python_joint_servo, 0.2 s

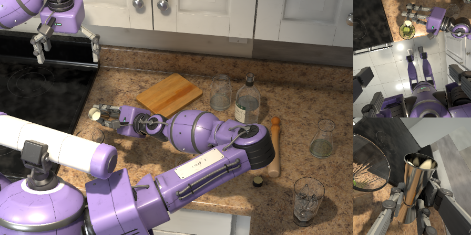R joints 110 85 -98 129 -34 -5 -103, 552 -9 207, 44 83 -33, 72 -11 69, 28. L joints 160 54 -80 81 -43 115 -107, 413 11 551, 0 0 -100, 0 -100 0, 128. Torso joints 462. Camera -739 -474 1521, 70 12 -70, 16 -99 -1
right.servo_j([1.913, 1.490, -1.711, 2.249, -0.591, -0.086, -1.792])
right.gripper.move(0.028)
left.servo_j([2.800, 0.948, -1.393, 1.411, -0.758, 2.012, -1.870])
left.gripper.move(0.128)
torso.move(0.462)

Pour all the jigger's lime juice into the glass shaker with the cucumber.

right.servo_j([1.848, 1.471, -1.665, 2.233, -0.583, -0.087, -1.978])
right.gripper.move(0.018)
left.servo_j([2.794, 0.947, -1.388, 1.412, -0.761, 2.012, -1.868])
